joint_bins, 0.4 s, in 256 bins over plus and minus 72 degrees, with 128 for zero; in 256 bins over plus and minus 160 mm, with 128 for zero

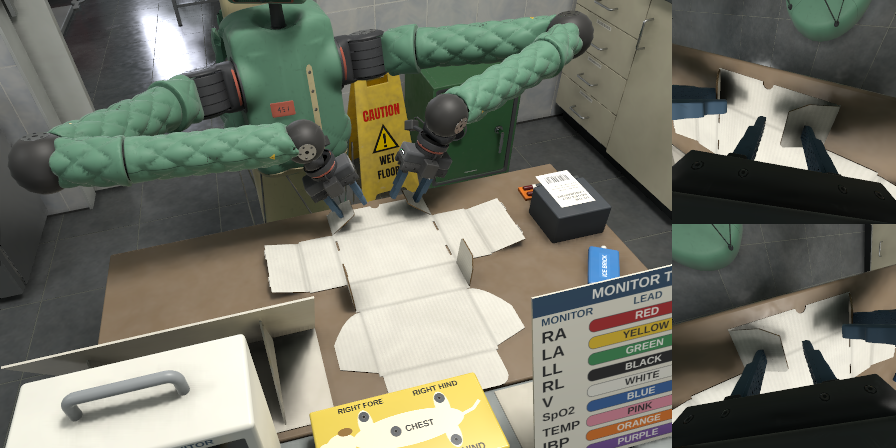R joints 110 43 -100 127 103 -60 91, 588 -8 54, 6 40 -91, 12 90 41, 50. L joints 106 55 -97 125 113 -68 60, 606 122 55, -6 -41 -91, 12 90 -41, 50. Torso joints 443. Base. Camera 1475 -290 832, -72 20 -67, 33 94 -8

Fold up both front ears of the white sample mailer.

124 129 128 129 123 135 128 118 123 129 129 129 128 135 125 116 128 128 128 128
